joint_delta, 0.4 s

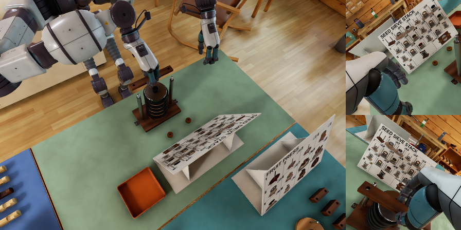R joints 136 26 -80 116 68 -96 83, 663 75 270, -1 0 -100, 100 8 -1, 22, tips 22 36 153, 33 79 155, 9 79 154. L joints 145 81 -94 124 78 -71 39, 651 376 235, -1 0 -100, -100 10 1, 44, tips 21 -25 153, 34 -90 155, 9 -90 154. Torso joints 289. Base. Camera 1147 -133 937, -37 27 -89, 51 86 5

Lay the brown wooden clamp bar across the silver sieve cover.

R492499499460486522463486t503528490i498487495m499487495 L499501499501499502500501t500501500i500500500m500500500 T502 B500500500
